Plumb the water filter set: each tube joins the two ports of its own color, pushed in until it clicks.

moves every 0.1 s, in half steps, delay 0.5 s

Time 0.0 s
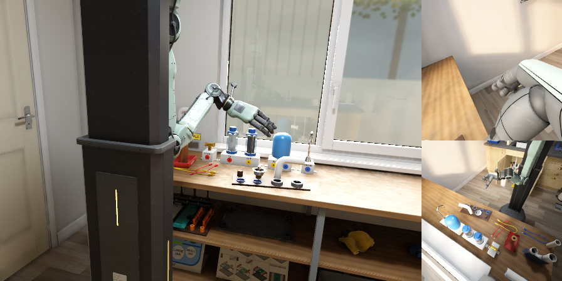C514 R560556556565564541553500415115t519487648i527625649m505626650r484626645e461568498

hold
B500500498
B500500493
B500500485
B500500477
R502500498 B500500470
B500500463
B500500457
B500500453
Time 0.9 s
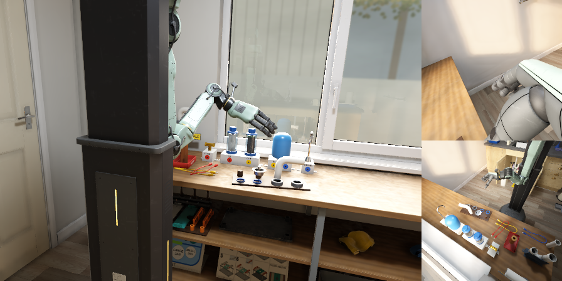C514 R560556555566564540552500415115t519487648i527625649m505626650r484626645e461568497

B500500448
B500500443
B500500440
B500500438
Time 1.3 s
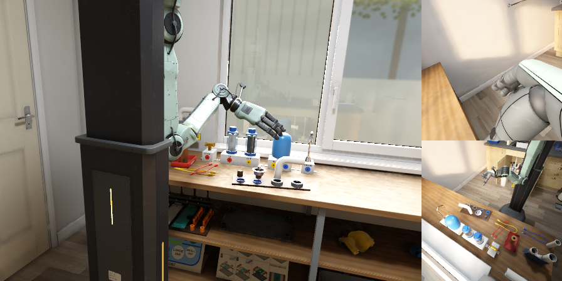C514 R569556542570564533543500410115t519487648i527625649m505626650r484626645e464568496

B500500435
R499500498 B500500434
B500500434
B500500435
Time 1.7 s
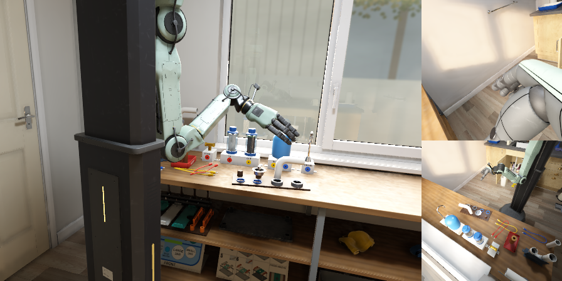C514 R579556522574564521527500404115t519487648i527625649m505626650r484626645e467568494

B500500437
B500500439
B500500442
B500500446
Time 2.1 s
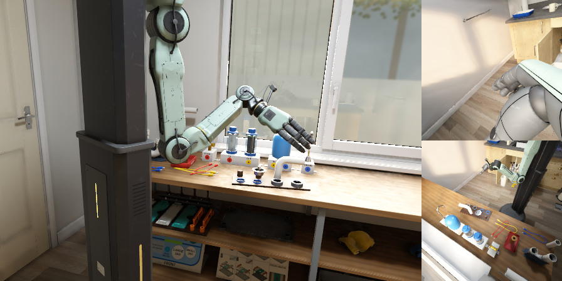C514 R585556498577564507509500400115t519487648i527625649m505626650r484626645e471568491

B500500450
R501500501 B500500456
B500500462
B500500468
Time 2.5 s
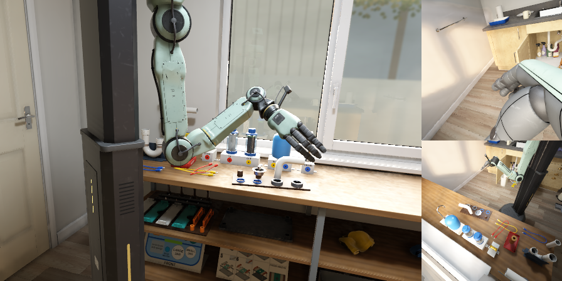C514 R588556471577564492490500401115t519487648i527625649m505626650r484626645e474568486

B500500474
R499498502 B500500482
R500500503 B500500490
R501500503
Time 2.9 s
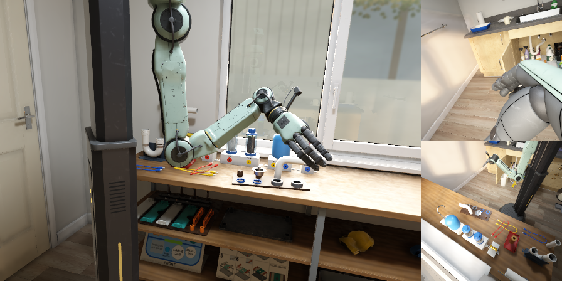C514 R586556448574564479473500404115t519487648i527625649m505626650r484626645e476568483

B502500505
B506500515
B511500526
B514500535
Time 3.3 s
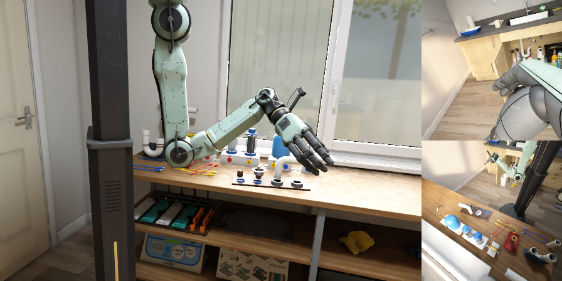C514 R583556439572564474466500406115t519487648i527625649m505626650r484626645e477568481

B517501543
R500500503 B520501550
B523501554
R500500503 B524501558
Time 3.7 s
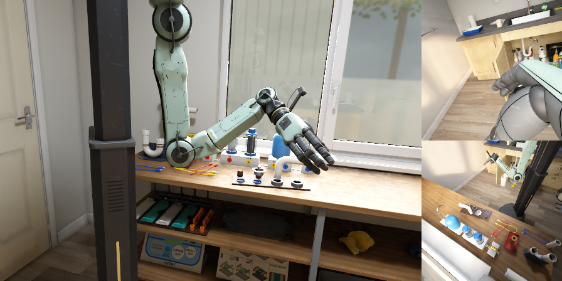C514 R586556443573564476468500405115t519487648i527625649m505626650r484626645e478568481

B525501562
B525502563
B525502562
B525502558
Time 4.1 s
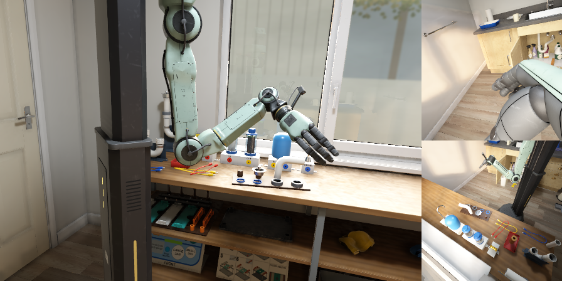C514 R595556462575564485480500402115t519487648i527625649m505626650r484626645e483568488

B523501555
B521501550
B518501544
B515501537
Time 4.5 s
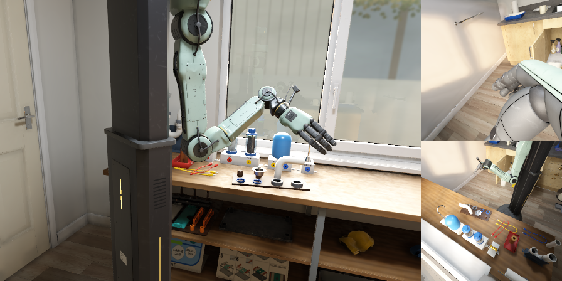C514 R604556495577564499499500400115t519487648i527625649m505626650r484626645e490568499

B511501528
B508501518
R500500496 B504500508
hold
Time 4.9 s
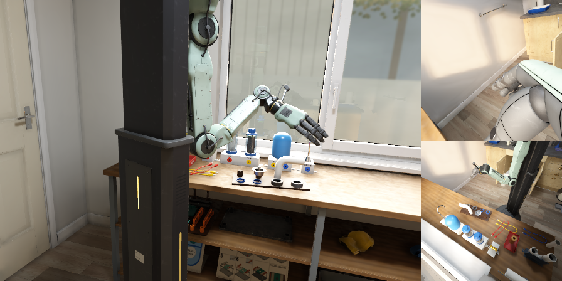C514 R607556526576564512516500401115t519487648i527625649m505626650r484626645e494568510

hold
R499498498
hold
hold
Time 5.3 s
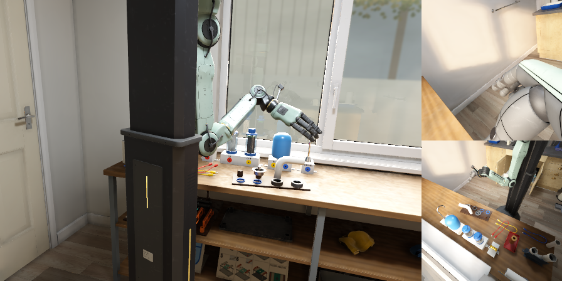C514 R606556543575564519525500403115t519487648i527625649m505626650r484626645e495568516

hold
hold
hold
Ri499500500m500497500
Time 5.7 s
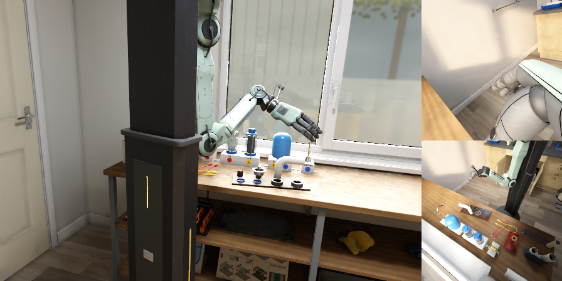C514 R606556542575564520525500403115t519487648i527625649m505626650r484626645e495568516

Ri497500500m500477497r500485501
Ri495500500m501444479r500454492
Ri494500499m502435451r502428461
Rm502455447r503441441
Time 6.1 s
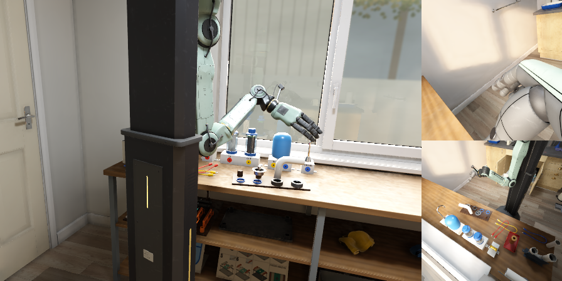C514 R607556542574564520525500403115t519487648i527625649m505626650r484626645e495568516

Ri497502499m502483463r503471449
hold
Rm500499495r500499492
R498500501t500501500i500499500r500501494
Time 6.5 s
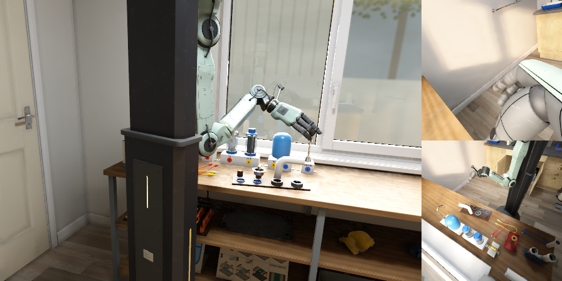C514 R607556542574564520525500403098t519487648i523624649m506583638r484592643e495568516

R475510525500494504500t500504501i500494501m500500499
R442524561497486510500t500507501i500491501
R423532579496480512500t500509501i500491501
R418534583497478514500t500510500i500490500
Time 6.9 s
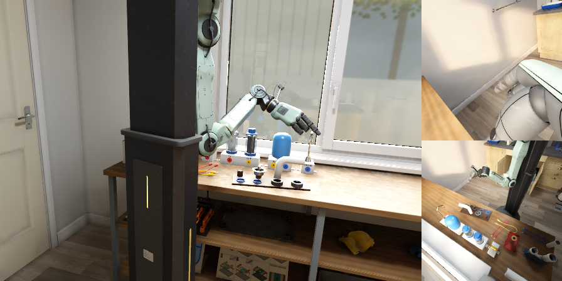C514 R607556542574564520525500403082t520487647i520624649m508553591r487548585e495568516

R418534583498478516500t500511500i500490500
R420534582498478516500t500511500i500489500
R423534583498476516500t500510500i500490495
R421534584500476517500t500510495i501489489
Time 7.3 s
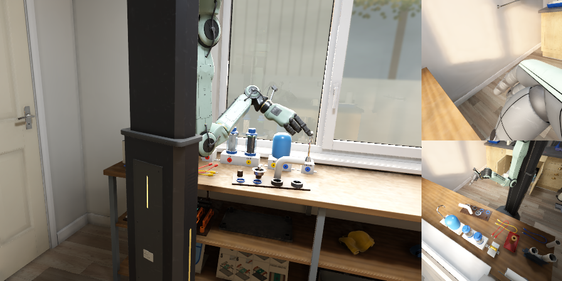C514 R598560551570567524532500405073t520493649i520617650m508553590r487549580e493569515

R419534585502476516500t501511487i502490484
R418534583503476514500t501510484i502491486
R420534582502476512500t501506487i502492491
R421534584502476510500t501506492i501491497
